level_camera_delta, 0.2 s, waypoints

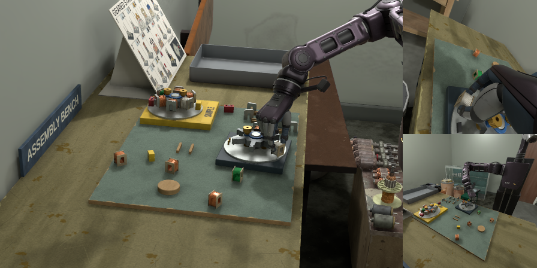R 192 672 1367, 8 99 -13, -71 -3 -71, 10, tips 13 23 104, 13 54 105, 6 37 53, -8 34 48, -18 34 43. Base. Camera 734, 1 43 90, 100 -3 0

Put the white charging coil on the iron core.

R496500504500500500490t501514496i502486496m500500500r500500500l500500500 B500500500
